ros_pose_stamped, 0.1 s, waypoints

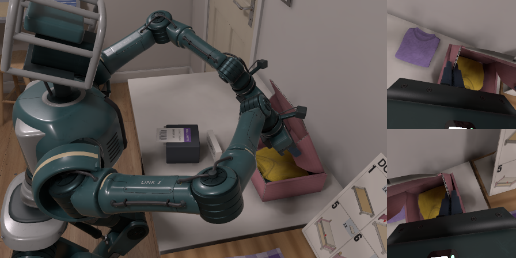R 620 -126 174, 66 -3 -75, -9 -99 -4, 3. L 617 78 175, 66 2 -75, 10 -99 6, 3. Base. Camera 154 -796 830, 20 77 -61, 97 -22 3
right_pose: {position: {x: 0.6200, y: -0.1261, z: 0.1743}, orientation: {x: -0.933, y: 0.051, z: -0.356, w: 0.005}}
right_gripper: {position: 0.0027}
left_pose: {position: {x: 0.6167, y: 0.0778, z: 0.1752}, orientation: {x: 0.934, y: 0.060, z: 0.351, w: 0.010}}
left_gripper: {position: 0.0027}
base: {forward: 0.0000, left: 0.0000, turn_left: 0.000}

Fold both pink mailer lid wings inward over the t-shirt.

right_pose: {position: {x: 0.6158, y: -0.1269, z: 0.1676}, orientation: {x: -0.924, y: 0.052, z: -0.379, w: 0.000}}
right_gripper: {position: 0.0052}
left_pose: {position: {x: 0.6116, y: 0.0782, z: 0.1692}, orientation: {x: 0.925, y: 0.058, z: 0.374, w: 0.012}}
left_gripper: {position: 0.0051}
base: {forward: -0.0005, left: 0.0005, turn_left: 0.000}
